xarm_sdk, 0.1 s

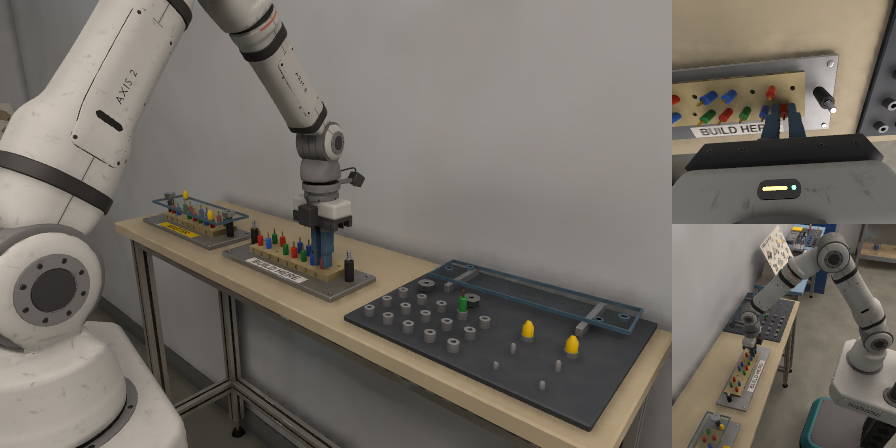R 535 173 44, 0 0 -100, 15 -99 0, 11. Base. Camera 48 -515 373, 58 76 -29, 80 -61 -1
arm.set_servo_cartesian([534.7, 173.0, 43.7, 179.9, 0.1, 8.4])
arm.set_gripper_position(82)
base.move(0.0, 0.0, 0.0)

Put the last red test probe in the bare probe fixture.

arm.set_servo_cartesian([534.7, 173.1, 42.7, 179.9, 0.1, 8.4])
arm.set_gripper_position(159)
base.move(0.1, 0.0, 0.0)
